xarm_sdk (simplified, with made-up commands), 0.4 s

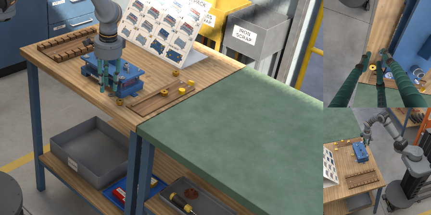R 406 -423 910, 3 0 -100, 49 87 2, 39. Base. Camera -559 -1476 1812, 64 52 -57, 68 -73 10
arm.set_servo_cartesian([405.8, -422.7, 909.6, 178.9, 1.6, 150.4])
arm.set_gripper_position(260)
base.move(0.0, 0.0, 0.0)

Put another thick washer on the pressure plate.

arm.set_servo_cartesian([408.0, -422.4, 891.6, 178.7, 2.4, 150.4])
arm.set_gripper_position(239)
